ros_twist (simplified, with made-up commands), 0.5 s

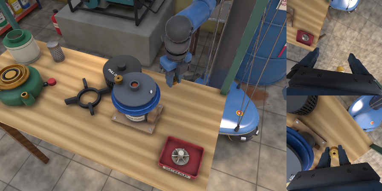R 457 -344 128, 0 0 -100, -64 77 1, 27. L 637 -38 327, 0 0 -100, 0 100 0, 94. Base. Camera 973 -350 716, -59 -13 -80, -15 99 -4

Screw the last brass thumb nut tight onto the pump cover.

right_twist: {linear: {x: 0.108, y: -0.080, z: 0.170}, angular: {x: -0.18, y: -0.15, z: 2.00}}
right_gripper: {position: 0.000}
left_twist: {linear: {x: 0.000, y: 0.000, z: 0.000}, angular: {x: 0.00, y: 0.00, z: 0.00}}
left_gripper: {position: 0.094}
cmd_vel: {linear: {x: 0.000, y: 0.000}, angular: {z: 0.000}}
